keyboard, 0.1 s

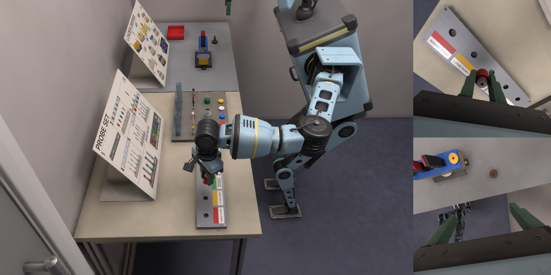R 109 717 1680, 0 100 0, -2 0 100, 110. L 1 873 682, 0 100 0, -58 0 82, 26. Base. Camera 935, 0 70 71, 100 0 0

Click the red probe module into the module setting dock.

L> f1 s24 q2 x25
